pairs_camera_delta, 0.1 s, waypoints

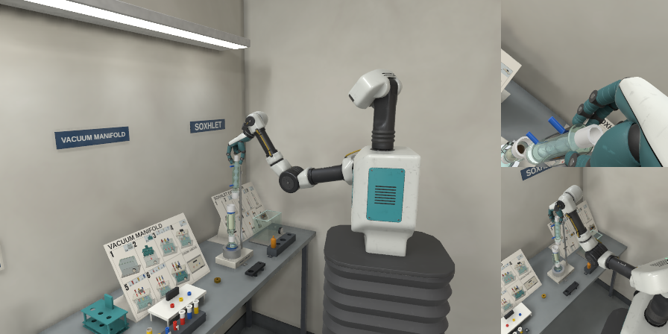R -67 -27 1541, -2 98 18, -90 -9 42, 27, tips 16 24 124, 25 66 126, 6 66 125, -10 43 56, -22 42 51. Base. Camera 766, -1 -98 -19

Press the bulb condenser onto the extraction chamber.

position x=-32 y=+19 z=-2 rotation rx=-0.1 ry=-5.2 rz=-4.7 grip=-14 thumb thumb_x=+4 thumb_y=+31 thumb_z=-11 index index_x=-3 index_y=-17 index_z=-6 middle middle_x=+0 middle_y=-14 middle_z=-6 ring ring_x=+1 ring_y=-1 ring_z=+1 little little_x=+0 little_y=+0 little_z=+0 | base forward=+0 left=+0 turn_left=+0.0
